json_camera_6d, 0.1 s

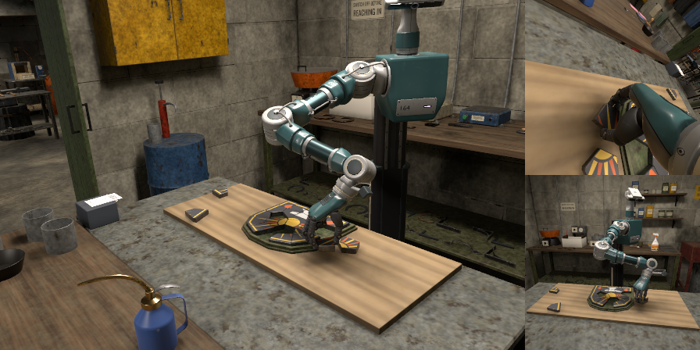R 171 184 1191, 6 95 32, -99 10 -9, 44, tips 15 15 125, 24 73 126, 6 75 125, -10 41 58, -21 40 52. Base. Camera 636, -6 -95 -32
{"arm": {"position": [0.171, 0.184, 1.191], "rotation": [0.116, 0.312, -0.943, -0.991, 0.096, -0.090], "gripper": 0.044, "thumb": [0.015, 0.015, 0.125], "index": [0.024, 0.073, 0.126], "middle": [0.006, 0.075, 0.125], "ring": [-0.010, 0.041, 0.058], "little": [-0.021, 0.040, 0.052]}, "base": [0.000, 0.000, 0.000]}

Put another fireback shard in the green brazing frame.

{"arm": {"position": [0.149, 0.156, 1.228], "rotation": [-0.153, 0.326, -0.933, -0.986, 0.009, 0.166], "gripper": 0.029, "thumb": [0.019, 0.053, 0.113], "index": [0.022, 0.055, 0.121], "middle": [0.005, 0.055, 0.120], "ring": [-0.011, 0.042, 0.057], "little": [-0.021, 0.040, 0.052]}, "base": [0.000, 0.000, 0.000]}
